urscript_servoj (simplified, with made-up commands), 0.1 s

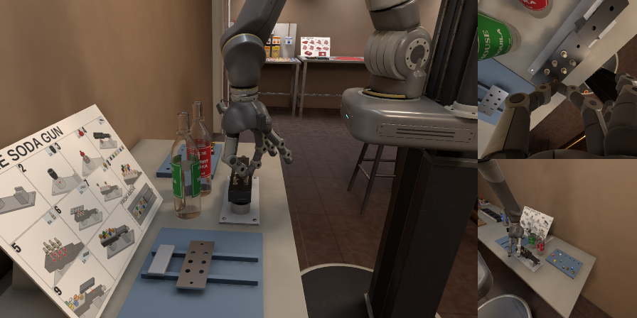R joints -29 23 -1 130 -11 36 155, 395 171 126, -6 -6 -100, -69 -72 9, 0, tips 0 -11 175, 30 110 168, 0 7 177, -30 110 168. Torso joints 762. Base. Camera 298 879 451, 15 -91 -39, -98 -17 2
servoj([-0.5130, 0.4099, -0.0222, 2.2751, -0.1971, 0.6241, 2.7001])
rq_move(255)
set_thumb([0.000, -0.011, 0.175])
set_index([0.030, 0.110, 0.168])
set_middle([0.000, 0.007, 0.177])
set_ring([-0.030, 0.110, 0.168])
set_torso([0.762])
set_base([0.000, 0.000, 0.0000])

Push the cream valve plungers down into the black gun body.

servoj([-0.5091, 0.4134, -0.0234, 2.2729, -0.1965, 0.6222, 2.6958])
set_thumb([0.000, -0.007, 0.174])
set_index([0.030, 0.112, 0.167])
set_middle([0.000, 0.002, 0.176])
set_ring([-0.030, 0.112, 0.167])
set_base([0.000, 0.000, -0.0003])
